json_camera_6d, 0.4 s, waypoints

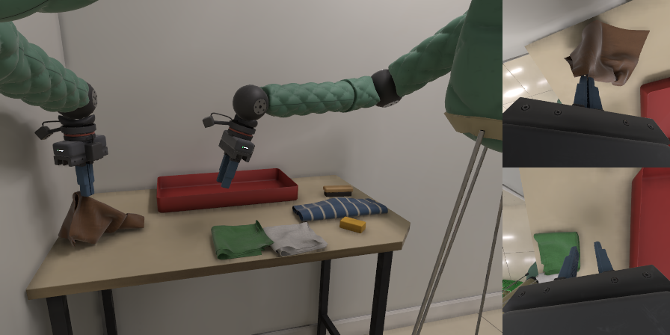R -71 33 906, -33 92 19, -38 -31 87, 30. L -378 52 811, 0 96 28, 32 -27 91, 1. Base. Camera 417, 0 -96 -28
{"right": {"position": [-0.071, 0.033, 0.906], "rotation": [-0.866, -0.216, -0.451, -0.375, -0.315, 0.872], "gripper": 0.030}, "left": {"position": [-0.378, 0.052, 0.811], "rotation": [-0.948, -0.091, 0.305, 0.318, -0.265, 0.910], "gripper": 0.001}, "base": [0.000, 0.000, 0.000]}

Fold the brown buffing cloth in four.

{"right": {"position": [-0.071, 0.034, 0.906], "rotation": [-0.866, -0.216, -0.451, -0.375, -0.314, 0.872], "gripper": 0.030}, "left": {"position": [-0.369, 0.065, 0.767], "rotation": [-0.997, -0.015, 0.080, 0.081, -0.275, 0.958], "gripper": 0.000}, "base": [0.000, 0.000, 0.000]}
